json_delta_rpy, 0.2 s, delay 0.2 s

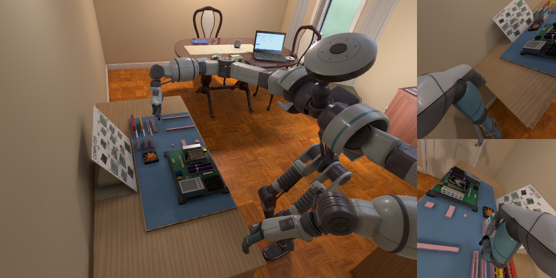R 745 -530 146, 1 -1 -100, 33 94 -1, 4, tips 25 39 133, 27 73 135, 9 56 78. L 557 415 236, -1 1 -100, -94 34 1, 119, tips 22 14 152, 30 -130 154, 6 -130 154. Base. Camera 918 674 949, -31 -72 -63, -94 33 9

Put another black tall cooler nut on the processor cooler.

{"right": {"position": {"x": -28.8, "y": 45.0, "z": 9.3}, "rotation": {"roll": -0.1, "pitch": 0.2, "yaw": 12.4}, "grip": 0.00}}
